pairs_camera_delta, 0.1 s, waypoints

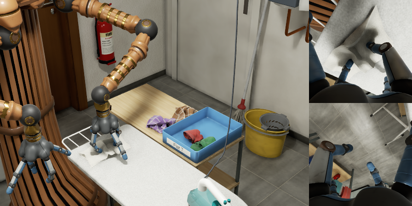R -454 287 1725, 2 86 52, 78 31 -54, 66, tips 0 -43 179, 146 0 157, 0 43 179, -146 0 157. L -219 201 2041, 6 84 54, 78 -38 50, 62, tips 0 37 185, 140 0 161, 1 -45 179, -140 0 161. Base. Camera 2124, -2 -86 -52

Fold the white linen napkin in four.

R: position x=+0 y=+0 z=-1 rotation rx=-0.3 ry=+0.6 rz=-0.1 grip=+1 thumb thumb_x=+0 thumb_y=+1 thumb_z=+0 index index_x=+0 index_y=+0 index_z=+0 middle middle_x=+0 middle_y=+0 middle_z=+0 ring ring_x=+0 ring_y=+0 ring_z=+0 | L: position x=-5 y=+9 z=+3 rotation rx=-1.9 ry=-1.4 rz=+2.2 grip=-15 thumb thumb_x=+0 thumb_y=-16 thumb_z=-5 index index_x=+0 index_y=+0 index_z=+0 middle middle_x=+0 middle_y=+0 middle_z=+0 ring ring_x=+0 ring_y=+0 ring_z=+0 | base forward=+0 left=+0 turn_left=+0.0
